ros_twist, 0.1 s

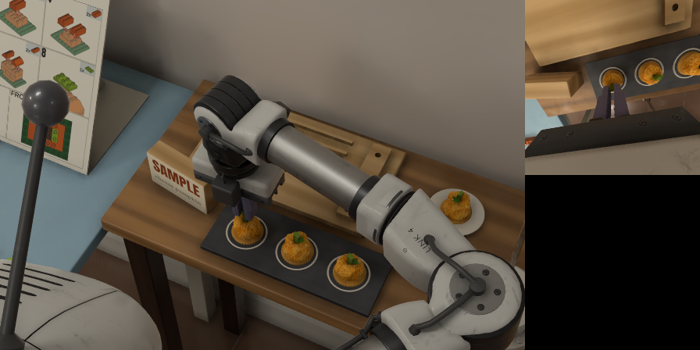R 647 182 849, 8 1 -100, 12 -99 0, 7. Camera 88 -256 1840, 50 36 -79, 56 -83 -3

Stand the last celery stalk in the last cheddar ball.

twist: {linear: {x: 0.001, y: -0.001, z: -0.025}, angular: {x: 0.00, y: 0.00, z: 0.00}}
gripper: {position: 0.005}
